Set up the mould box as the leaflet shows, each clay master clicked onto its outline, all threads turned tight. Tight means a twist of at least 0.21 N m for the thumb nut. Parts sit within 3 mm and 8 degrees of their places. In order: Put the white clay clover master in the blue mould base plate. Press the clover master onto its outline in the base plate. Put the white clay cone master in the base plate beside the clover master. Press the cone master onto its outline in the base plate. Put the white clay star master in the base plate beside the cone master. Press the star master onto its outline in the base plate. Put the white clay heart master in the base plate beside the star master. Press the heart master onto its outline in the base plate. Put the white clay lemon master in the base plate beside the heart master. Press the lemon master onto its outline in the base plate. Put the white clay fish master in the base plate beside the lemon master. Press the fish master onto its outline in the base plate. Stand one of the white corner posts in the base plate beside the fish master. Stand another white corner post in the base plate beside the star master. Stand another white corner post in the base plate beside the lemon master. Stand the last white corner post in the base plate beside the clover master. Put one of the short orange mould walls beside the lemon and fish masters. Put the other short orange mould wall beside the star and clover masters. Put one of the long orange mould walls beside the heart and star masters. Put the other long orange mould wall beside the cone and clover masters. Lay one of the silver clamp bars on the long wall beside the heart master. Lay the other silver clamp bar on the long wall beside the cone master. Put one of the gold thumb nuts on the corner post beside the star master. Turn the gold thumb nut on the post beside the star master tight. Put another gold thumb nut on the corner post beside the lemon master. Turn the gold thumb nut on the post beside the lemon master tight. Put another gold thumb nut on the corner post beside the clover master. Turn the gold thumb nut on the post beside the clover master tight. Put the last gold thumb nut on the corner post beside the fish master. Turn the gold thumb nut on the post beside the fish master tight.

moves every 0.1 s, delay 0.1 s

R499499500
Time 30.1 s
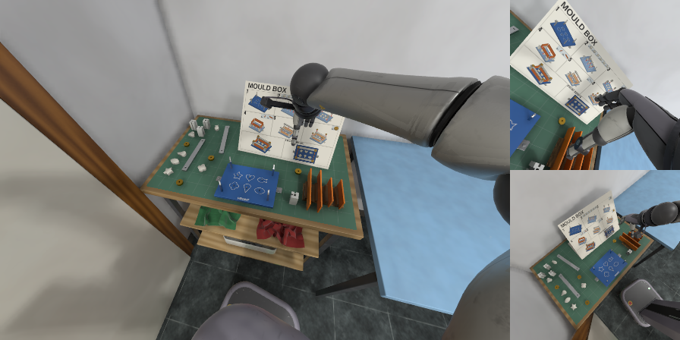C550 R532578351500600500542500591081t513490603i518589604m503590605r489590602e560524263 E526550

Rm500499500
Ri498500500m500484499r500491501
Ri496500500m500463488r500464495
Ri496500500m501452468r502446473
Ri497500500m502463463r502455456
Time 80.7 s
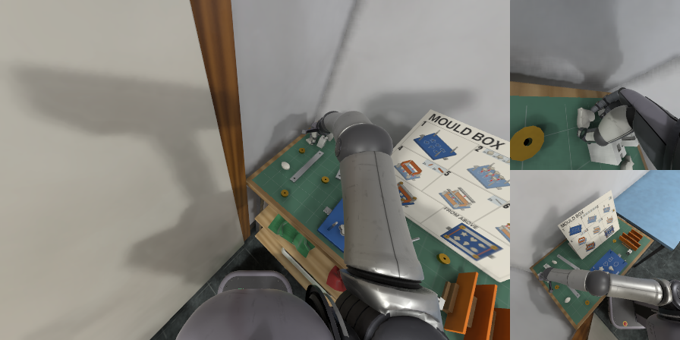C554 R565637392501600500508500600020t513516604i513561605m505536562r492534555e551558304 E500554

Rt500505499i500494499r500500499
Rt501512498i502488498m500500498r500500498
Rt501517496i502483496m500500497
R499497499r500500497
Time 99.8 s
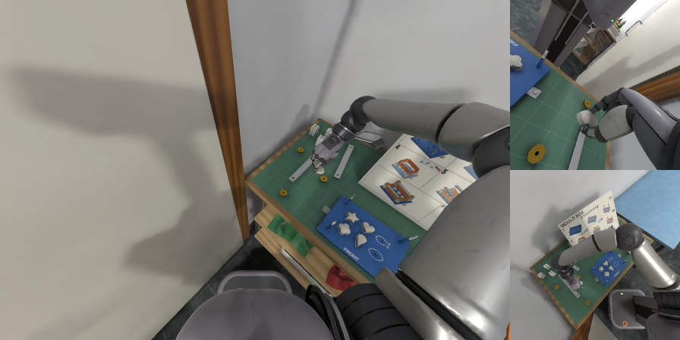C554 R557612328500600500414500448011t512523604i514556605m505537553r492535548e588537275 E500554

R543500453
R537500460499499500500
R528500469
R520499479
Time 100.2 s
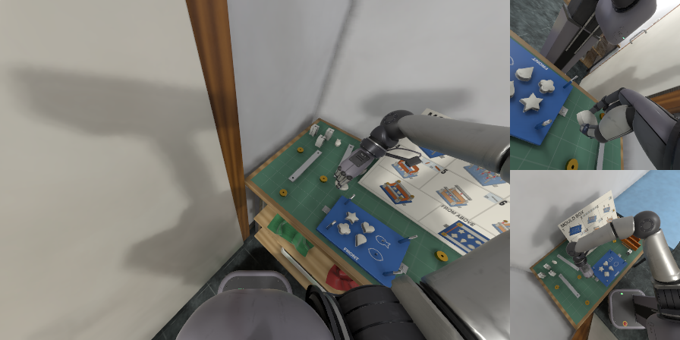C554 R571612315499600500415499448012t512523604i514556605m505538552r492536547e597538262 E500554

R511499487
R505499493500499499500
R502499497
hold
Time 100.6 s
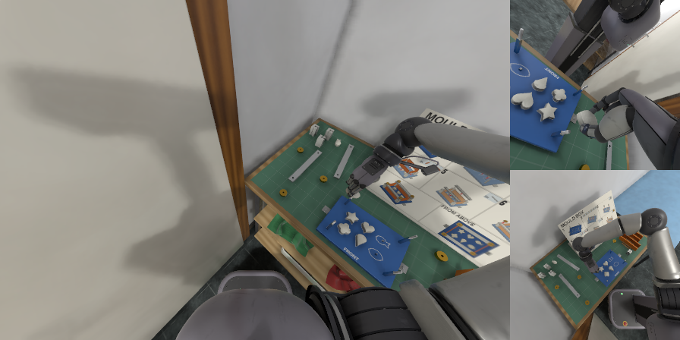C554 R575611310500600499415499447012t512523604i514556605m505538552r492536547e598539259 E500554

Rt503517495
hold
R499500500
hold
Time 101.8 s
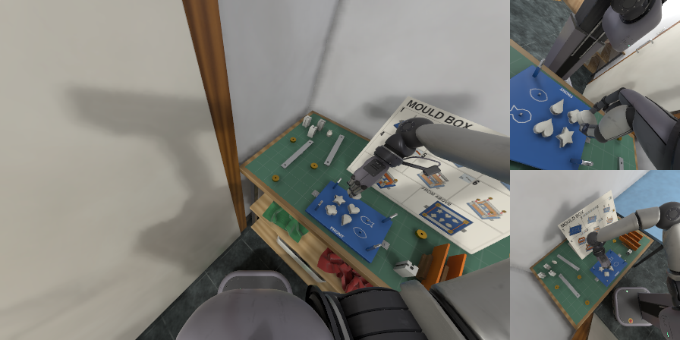C554 R575612310500600499415500447012t514523604i514556605m505538552r492536547e599539258 E500554

B458483500
B470488500
B485494500
hold
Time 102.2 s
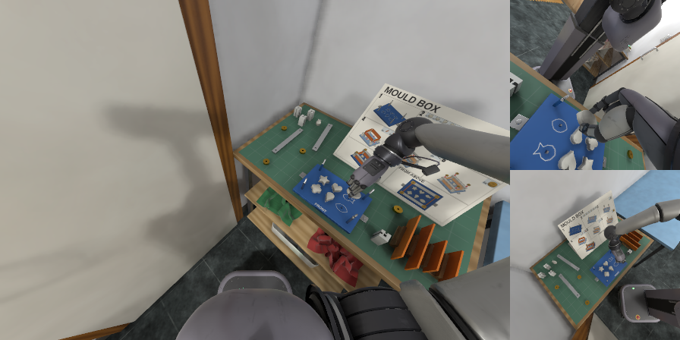C554 R575611311500600500415500447012t514523604i514556605m505538552r492536547e598539260 E500554

hold
hold
hold
hold
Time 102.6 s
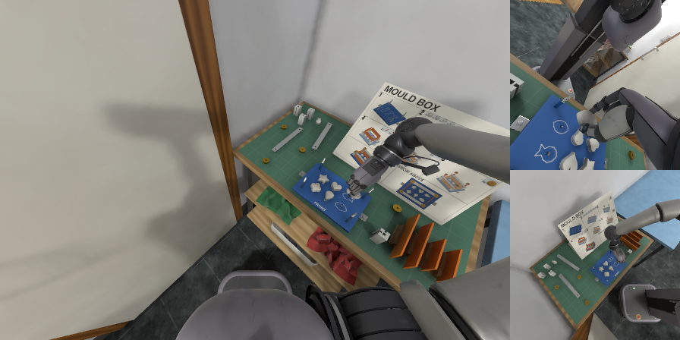C554 R575612310500600499415500447012t514523604i514556605m505538552r492536547e599539258 E500554

hold
hold
R500508500500499500500
R500517499
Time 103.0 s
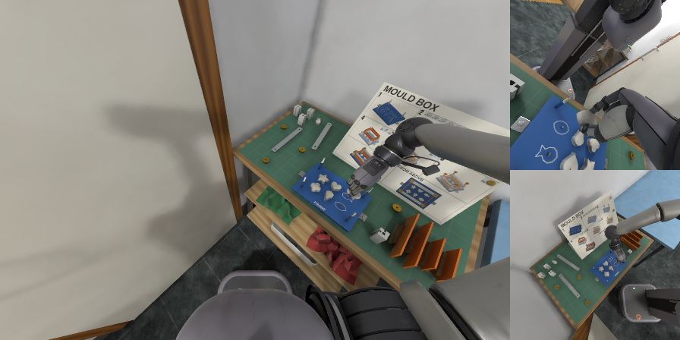C554 R575612310500600499415500447012t514523604i514556605m505538552r492536547e598539259 E500554

R500531499
R500540500500499500500
R500541500
R499536500
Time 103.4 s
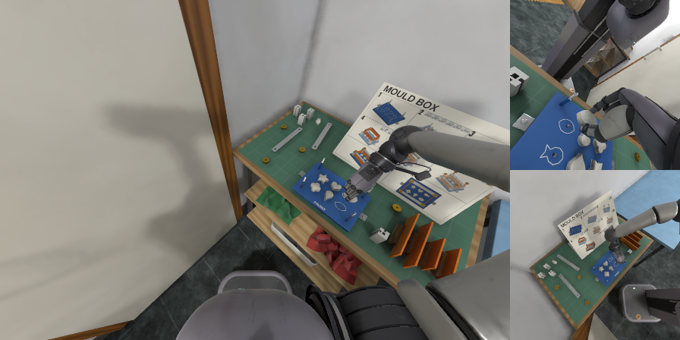C554 R575619310500600499416499446012t514523604i514556605m505538552r492536547e599542261 E500554

R499526499
R499517499
R499510500
R499506500
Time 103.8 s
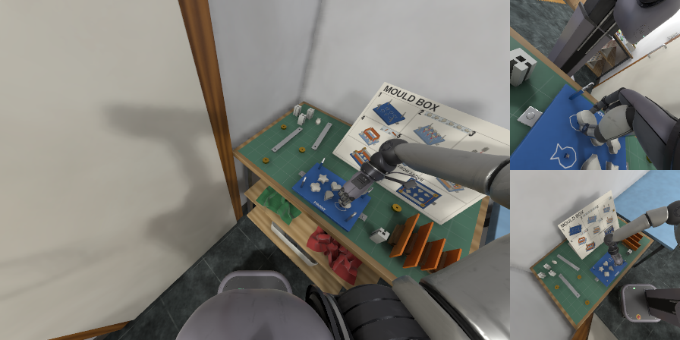C554 R575630310500600499416499445012t514523604i514556605m505538552r492536547e599546265 E500554

R499503500
hold
hold
R499500499
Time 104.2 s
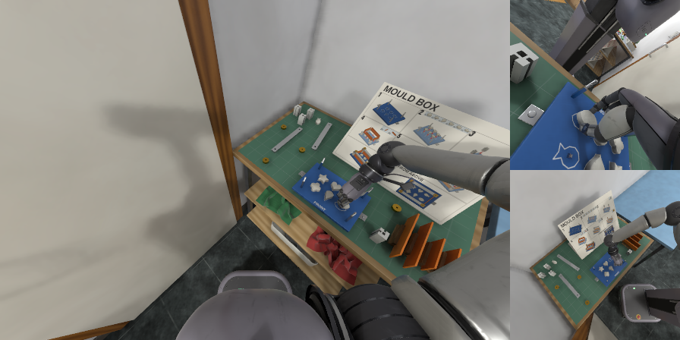C554 R575631310500600499416500445012t514523604i514556605m505538552r492536547e599546266 E500554

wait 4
R499500501
hold
hold
hold
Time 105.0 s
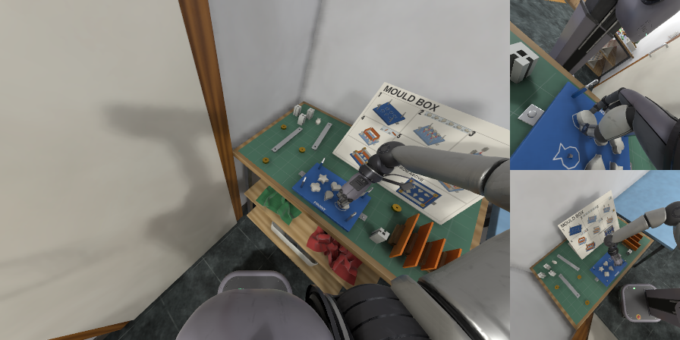C554 R575631310500600499416499445012t514523604i514556605m505538552r492536547e599546266 E500554

hold
R499500500502498500500
R498501500503497500500
R498503500502497500500
R499505500
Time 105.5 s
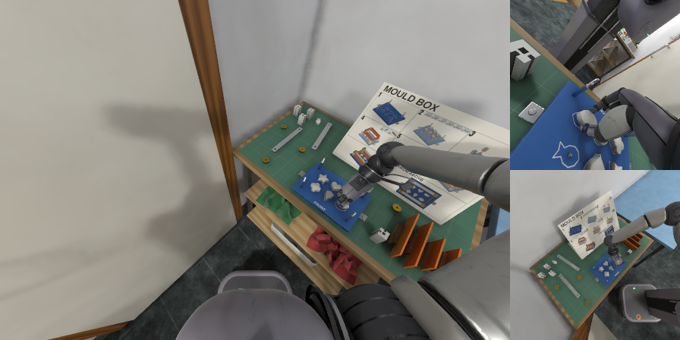C554 R575632311500600501417500444012t514523604i514556605m505538552r492536547e599546266 E500554

R499507500
R499506500
R499505500
hold
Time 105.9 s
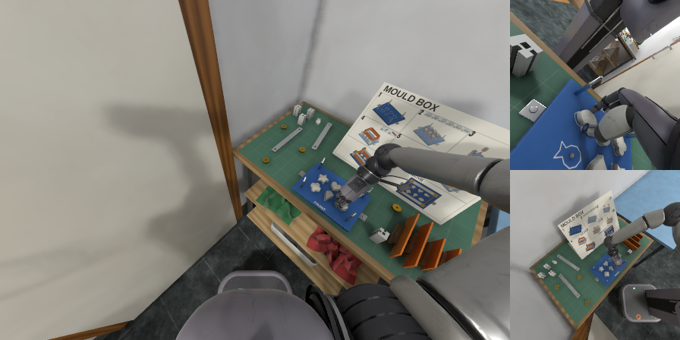C554 R575634311500600501418500443012t514523604i514556605m505538552r492536547e599547267 E500554

hold
hold
Rt501513496i501487496
Rt500504499i500495499
Rt500499500i500501500
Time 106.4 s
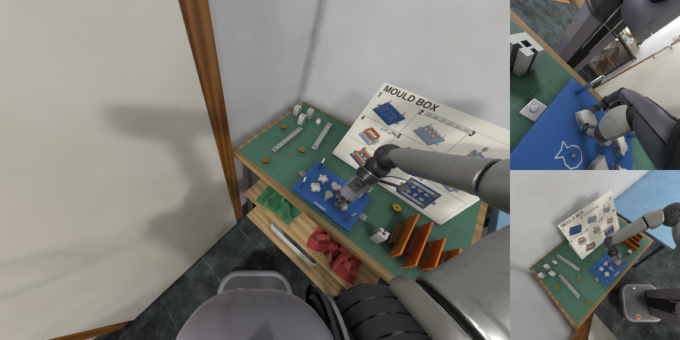C554 R575634311500600501418500443012t514523604i514556605m505538552r492536547e599547267 E500554

Rt500498500i501502500
Rt500497500i501503500
Rt500496500i501504500
Rt499495500i499505500m500499504r500499504
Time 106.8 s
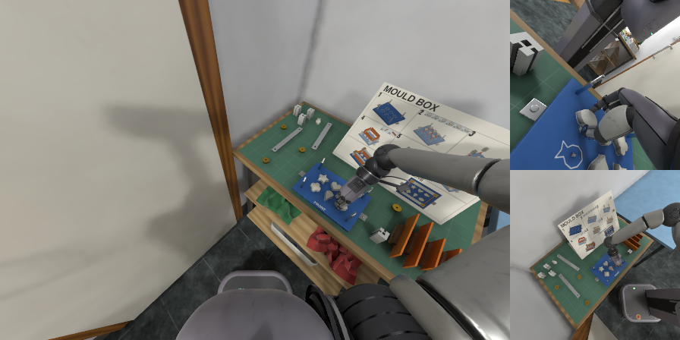C554 R575634311500600501418500443017t514519604i514560605m505538552r492536547e599547267 E500554

Ri499503500m500498506r500498505
Rm500499507r500498506
Rt499499500m500499506r500499505
Rm500500504
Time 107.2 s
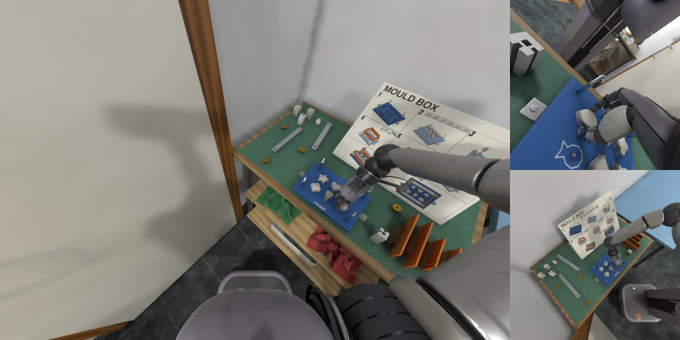C554 R575634311500600501418500443021t513516604i513563605m505536559r492533553e599547267 E500554

Rm500500503
R499497499
R498490499500499501500
R496484497498499503500
